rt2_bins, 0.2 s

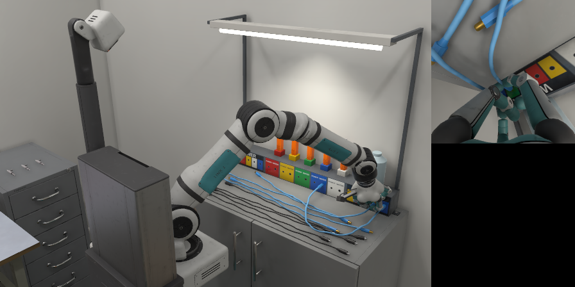R 721 -262 42, 46 4 -89, 88 7 46, 39, tips 0 28 100, 8 0 142, 16 22 108, -16 22 108, -8 0 142. Base. Camera -586 -857 875, 63 67 -39, 72 -70 -3

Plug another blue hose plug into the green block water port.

0 130 128 129 128 123 128 192 128 128 128 128 128 128 128 128 128 128 128 128 128 128 128 128 128 128
